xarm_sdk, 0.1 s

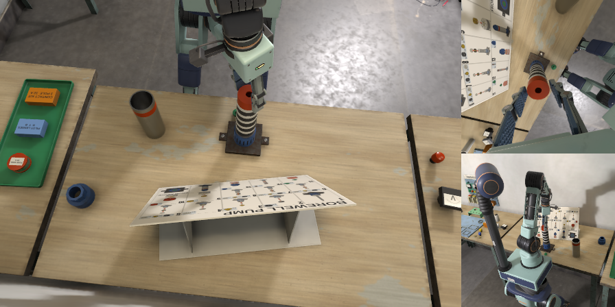R 411 100 232, -9 11 -99, -79 -61 0, 58. Base. Camera 799 93 784, -40 -3 -92, -10 99 1
arm.set_servo_cartesian([410.7, 99.7, 231.9, 179.8, 7.9, -52.2])
arm.set_gripper_position(355)
base.move(0.0, 0.0, 0.0)

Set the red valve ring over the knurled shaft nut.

arm.set_servo_cartesian([410.8, 99.5, 231.8, 179.8, 8.1, -52.2])
arm.set_gripper_position(412)
base.move(-0.1, 0.0, 0.0)
